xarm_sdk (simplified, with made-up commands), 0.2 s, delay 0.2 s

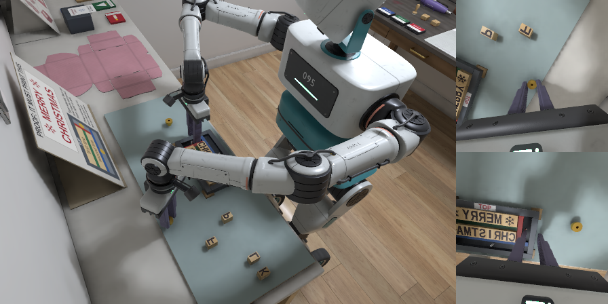R 396 -191 834, 0 0 -100, 5 -100 0, 30. L 587 69 841, 0 0 -100, 78 63 0, 24. Base. Camera 692 503 1626, -35 -56 -75, -88 47 7
right.set_servo_cartesian([395.9, -191.1, 833.6, -180.0, 0.1, 2.9])
right.set_gripper_position(197)
left.set_servo_cartesian([587.3, 68.9, 840.8, -179.8, 0.1, 129.0])
left.set_gripper_position(159)
base.move(0.0, 0.0, 0.0)

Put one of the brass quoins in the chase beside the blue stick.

right.set_servo_cartesian([396.1, -191.6, 842.6, -180.0, 0.1, 2.9])
left.set_servo_cartesian([586.8, 68.7, 851.3, -179.9, 0.1, 129.0])
left.set_gripper_position(140)
